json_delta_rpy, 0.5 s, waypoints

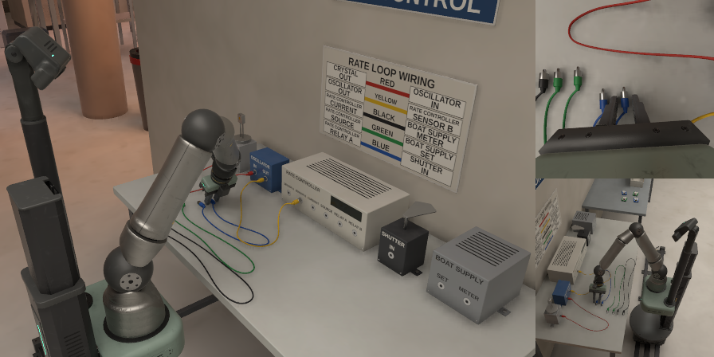R 447 295 16, -1 49 -87, 100 1 -1, 25. Base. Camera -281 -996 846, 53 71 -46, 80 -60 0

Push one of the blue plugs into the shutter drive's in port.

{"arm": {"position": {"x": 0.0, "y": 0.1, "z": 0.0}, "grip": 0.00}}
